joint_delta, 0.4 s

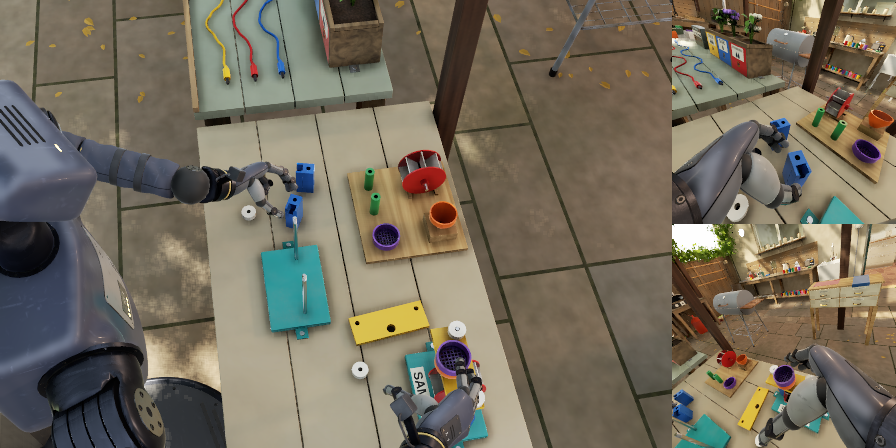R joints 17 80 -28 116 -84 26 -140, 500 -262 303, 7 76 -64, 100 -9 0, 96, tips 15 -12 123, 21 106 124, 4 106 125, -13 107 122, -28 104 102. L joints -11 44 -26 113 -16 -44 123, 474 266 73, 51 -47 -72, -67 -74 0, 56, tips 15 -12 124, 24 -82 125, 6 -82 125, -10 -40 67, -22 -39 60. Torso joints 791. Base. Camera 189 -553 1403, 23 46 -86, 91 -41 2

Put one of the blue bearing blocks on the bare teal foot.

L528458482455481508489501t500501500i500500500m500500500r500500500l500500500 B500500500
